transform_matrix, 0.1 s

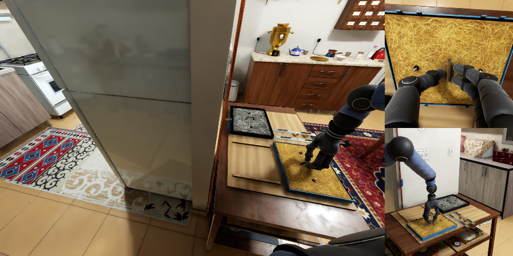R 431 -692 69, 0 1 -100, -91 42 1, 18, tips 0 -21 177, 15 20 178, -15 19 178. Base. Camera 136 -27 654, 75 -16 -64, -22 -98 -1
matrix: -0.424 -0.905 0.000 0.431 -0.905 0.424 0.012 -0.692 -0.011 0.005 -1.000 0.069; gripper: 0.018; thumb: 0.000 -0.021 0.177; index: 0.015 0.020 0.178; middle: -0.015 0.019 0.178
base: 0.000 0.000 0.000

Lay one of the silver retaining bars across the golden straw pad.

matrix: -0.424 -0.905 0.000 0.432 -0.905 0.424 0.012 -0.692 -0.011 0.005 -1.000 0.076; thumb: 0.000 -0.020 0.177; middle: -0.015 0.018 0.178
